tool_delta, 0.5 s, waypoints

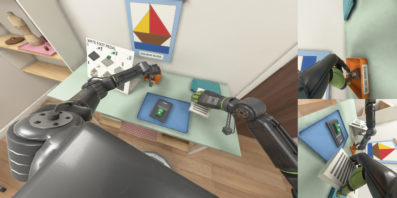R 301 467 312, 28 81 52, -89 1 46, 96, tips 15 -10 123, 20 102 125, 4 99 126, -13 99 123, -27 92 108. L 36 539 630, -20 80 57, -94 1 -34, 5, tips 15 -30 124, 16 -58 125, 6 -44 69, -9 -40 61, -21 -40 55. Base. Head 28 54. Camera 590, 0 81 58, 100 0 0

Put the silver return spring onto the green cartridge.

R500500500500500500485t499540503i500485503m501478499r501491501l500501499 L529518432509500513495t501494499i500504499m500500498r500498499l500500499 B500500500 E500500
